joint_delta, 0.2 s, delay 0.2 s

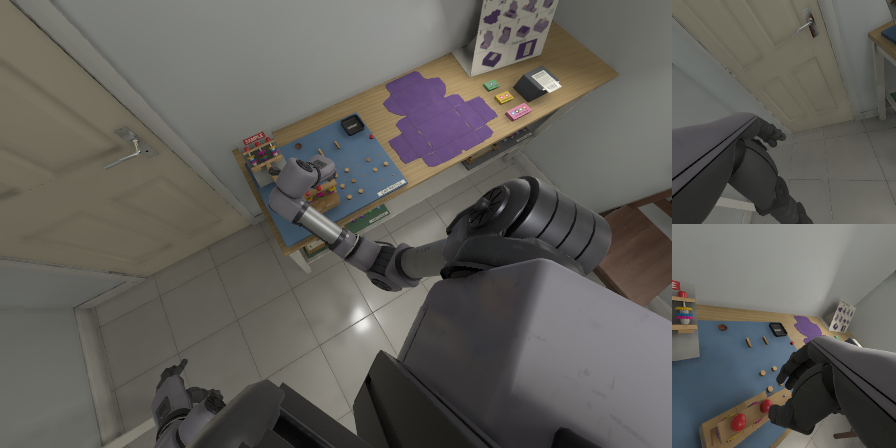R joints 8 -7 101 -45 -101 74, 431 -336 1024, 0 0 -100, 9 -100 0, 29, tips 15 25 124, 22 68 125, 5 69 126, -11 40 66, -27 38 59. L joints -14 6 128 4 -77 4, 391 293 1016, 0 0 -100, -100 0 0, 96, tips 15 12 123, 26 -105 124, 5 -106 125, -16 -106 122, -40 -102 103. Torso joints 626. Base. Camera 187 -44 1710, 16 -27 -95, -86 -51 0

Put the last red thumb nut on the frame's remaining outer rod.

R499500501501500500499t500500500i500500500m500500499r500500500l500500500 L499499501499500500500 B488427500
